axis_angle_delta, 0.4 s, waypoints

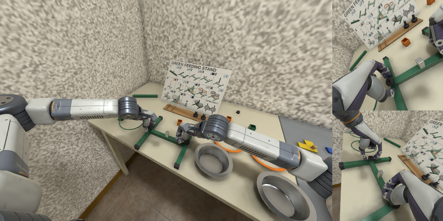R 486 45 888, -16 30 -94, 87 49 1, 0, tips 15 41 124, 24 50 125, 6 48 123, -10 41 61, -21 40 55. L 531 216 892, -1 1 -100, -99 16 1, 37, tips 15 -21 124, 24 -73 126, 6 -73 125, -10 -40 66, -22 -39 59. Base. Head 14 39. Camera 132 22 1355, 76 19 -62, 24 -97 0

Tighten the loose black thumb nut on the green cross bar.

right position: -0.1 -0.2 -0.7; rotation: -0.41 0.89 -0.19 0.6; thumb: 0.1 0.3 -0.2; index: -0.1 -0.2 -0.1; middle: 0.0 0.1 0.2; ring: 0.0 -0.1 0.0; little: 0.0 0.0 0.1
left position: 0.2 -0.1 -0.1; rotation: 0.01 -0.01 1.00 46.2; gripper: 2.9; thumb: 0.0 -0.4 0.0; index: 0.0 0.6 -0.1; middle: 0.0 0.4 0.0; ring: 0.0 0.0 0.0; little: 0.0 0.0 0.0
base: 0.0 0.0 0.0
